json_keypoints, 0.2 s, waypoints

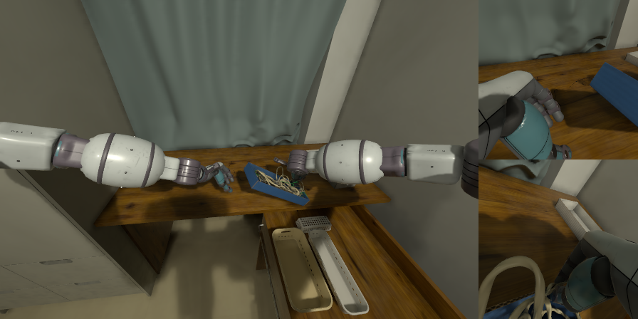R 795 -305 151, 3 -3 -100, 74 -67 4, 0, tips 23 55 153, 23 80 155, 9 56 80. L 706 46 228, 2 -53 -85, -100 -2 0, 41, tips 21 -27 153, 30 -88 154, 6 -89 154. Base. Head 0 36. Camera 169 1 750, 82 0 -58, 0 -100 0
{"right": {"points": [791.3, -301.9, 271.2, 787.2, -298.3, 150.9, 802.0, -311.7, 151.6], "thumb": [22.7, 54.5, 152.5], "index": [23.0, 80.2, 155.5], "middle": [9.1, 55.5, 79.7]}, "left": {"points": [704.3, 109.9, 329.6, 676.0, 45.4, 227.9, 736.6, 46.9, 228.1], "thumb": [21.1, -27.5, 152.9], "index": [29.9, -88.2, 154.2], "middle": [5.5, -88.8, 154.1]}, "base": [0.0, 0.0, 0.000], "head": [0.002, 0.620]}

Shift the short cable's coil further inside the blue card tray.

{"right": {"points": [793.0, -309.0, 248.4, 784.7, -304.8, 128.3, 799.7, -318.0, 128.5], "thumb": [21.7, 58.0, 151.4], "index": [24.5, 70.3, 153.4], "middle": [9.1, 54.5, 84.2]}, "left": {"points": [708.4, 109.7, 327.9, 679.8, 45.2, 226.2, 740.2, 46.6, 226.2], "thumb": [21.4, -27.2, 152.7], "index": [29.9, -88.8, 154.3], "middle": [5.5, -88.7, 154.1]}, "base": [0.0, 0.2, 0.000]}
